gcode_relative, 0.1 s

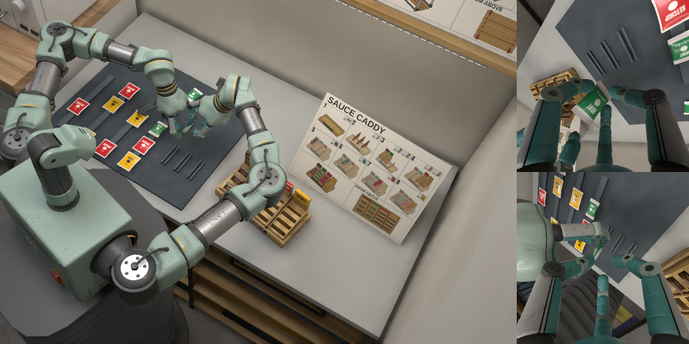R 501 109 216, -20 44 -88, 14 -87 -47, 28, tips 0 -22 147, 19 11 147, -19 11 147. L 480 158 160, 5 -32 -95, -17 93 -33, 31, tips 0 19 143, 25 -8 145, -25 -8 145. Base. Camera -181 -671 1575, 43 34 -84, 71 -70 9

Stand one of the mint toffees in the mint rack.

T1 G91 G1 X-4.4 Y5.5 Z-8.3 A2.2 B-1.2 C-0.9 S28.4
T2 G91 G1 X0.0 Y0.0 Z0.0 A0.0 B0.0 C0.0 S15.9
T2 M100 (index) 1.0 -0.9 0.0
T2 M100 (middle) 0.0 -1.1 0.0
